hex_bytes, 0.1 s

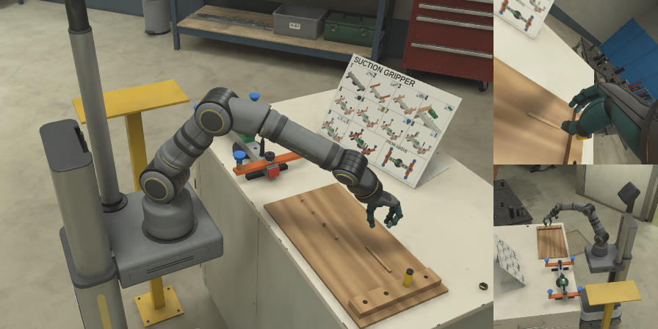R 328 844 961, 0 100 0, 98 0 19, 26, tips 13 20 105, 20 59 106, 5 59 105. Base. Camera 1885, 0 57 82, 100 -1 0

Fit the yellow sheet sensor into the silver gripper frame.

6F086283380E7F87EBABF800800800800800800800800800800800800
